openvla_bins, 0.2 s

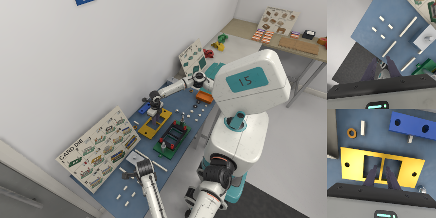R -57 94 1232, -2 66 75, 55 -62 56, 34. L -78 400 838, -2 66 75, -23 -73 64, 38. Base. Camera 1896, 2 -66 -75

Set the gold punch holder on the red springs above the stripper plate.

127 129 128 128 128 128 0 128 128 128 128 128 128 75 128 128 128
